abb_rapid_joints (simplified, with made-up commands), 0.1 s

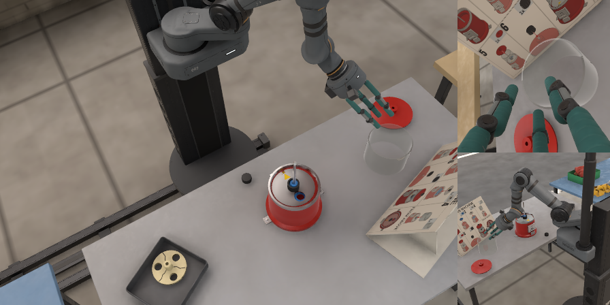R joints -57 28 42 130 7 -45 -154, 573 393 168, 60 40 -69, 41 -90 -17, 44. Torso joints 809. Base. Camera 1151 -307 1305, -52 18 -83, 47 87 -11
MoveAbsJ [-57.1,27.6,41.9,129.9,6.5,-44.6,-154.2], v10, fine, tool0;
g_MoveTo 44.2;
Set_torso [808.6];
Set_base [0.0,0.0,0.0];

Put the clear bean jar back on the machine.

MoveAbsJ [-61.5,28.9,48.0,127.8,13.3,-54.4,-163.2], v300, fine, tool0;
